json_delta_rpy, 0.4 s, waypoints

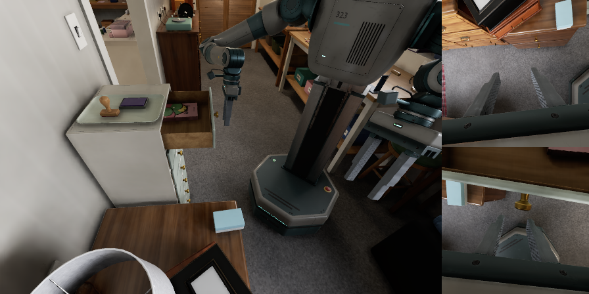R 395 -311 310, 18 6 -98, -69 -71 -17, 44. L 528 216 445, 42 -3 -91, -59 -77 -25, 61. Camera 969 132 833, -56 -46 -69, -65 76 2

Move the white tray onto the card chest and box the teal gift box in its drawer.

{"right": {"position": {"x": 36.1, "y": 93.3, "z": -75.6}, "rotation": {"roll": 0.8, "pitch": -12.8, "yaw": 5.7}, "grip": 0.43}, "left": {"position": {"x": 0.5, "y": 0.1, "z": -0.2}}}
